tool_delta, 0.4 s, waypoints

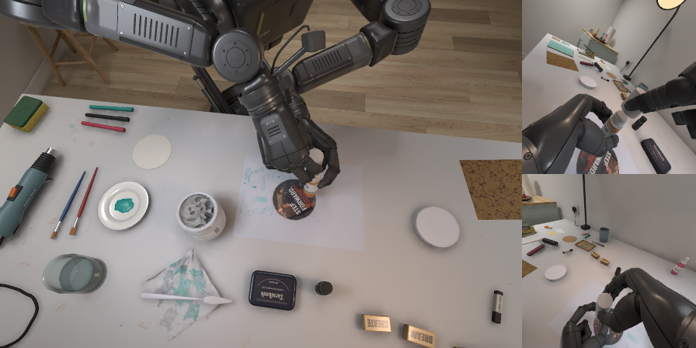R 75 452 225, 47 88 6, 12 0 -99, 22, tips 16 24 125, 24 62 126, 6 60 125, -10 43 56, -22 42 51. L 87 540 221, -18 38 -91, -98 0 20, 22, tips 14 -28 124, 24 -64 125, 6 -66 125, -10 -43 56, -22 -42 51. Camera 1381, -4 91 40, 100 4 0

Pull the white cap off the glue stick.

R453480482500500500485t502522494i498485495m500491496r500500500l501499501 L515436541498500501485t501481494i499508498m500511496r500500500l501501501
